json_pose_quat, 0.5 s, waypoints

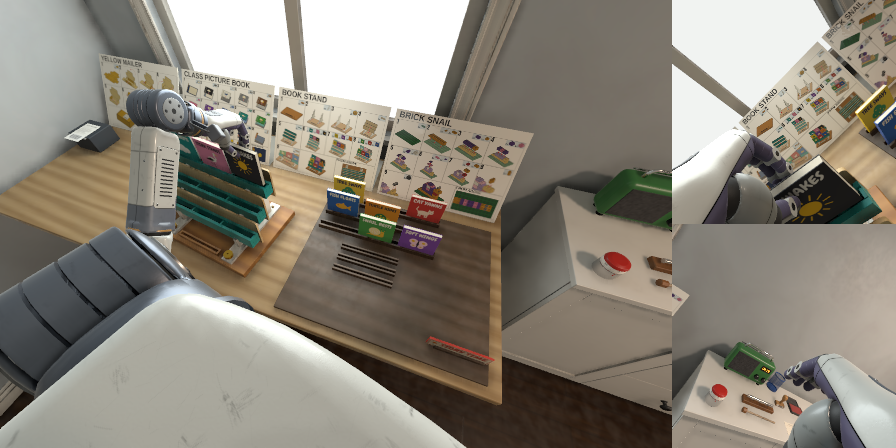R 501 -405 380, 53 0 -85, 85 0 53, 96, tips 15 -12 123, 21 106 124, 4 106 125, -13 107 122, -28 104 102. L 424 584 318, 16 8 -98, -98 -13 -17, 7, tips 16 -35 124, 24 -57 125, 7 -57 126, -10 -42 56, -22 -41 51. Base. Head 37 52. Camera 110 45 753, 49 36 -79, 60 -80 0
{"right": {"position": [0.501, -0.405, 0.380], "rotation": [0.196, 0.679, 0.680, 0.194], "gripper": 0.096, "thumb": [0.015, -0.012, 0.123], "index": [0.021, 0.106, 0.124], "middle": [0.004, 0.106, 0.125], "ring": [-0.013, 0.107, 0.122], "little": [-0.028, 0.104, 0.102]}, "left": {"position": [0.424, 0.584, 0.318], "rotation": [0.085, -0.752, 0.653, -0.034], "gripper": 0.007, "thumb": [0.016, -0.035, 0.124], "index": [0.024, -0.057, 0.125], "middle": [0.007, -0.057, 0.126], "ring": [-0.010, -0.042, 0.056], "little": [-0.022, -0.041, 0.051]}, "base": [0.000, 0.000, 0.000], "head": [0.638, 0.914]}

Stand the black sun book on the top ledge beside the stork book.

{"right": {"position": [0.502, -0.405, 0.379], "rotation": [0.196, 0.679, 0.681, 0.193]}, "left": {"position": [0.426, 0.584, 0.312], "rotation": [0.089, -0.751, 0.653, -0.035], "gripper": 0.000, "thumb": [0.017, -0.054, 0.118], "index": [0.022, -0.049, 0.122], "middle": [0.006, -0.047, 0.121], "ring": [-0.011, -0.042, 0.056], "little": [-0.021, -0.041, 0.051]}}
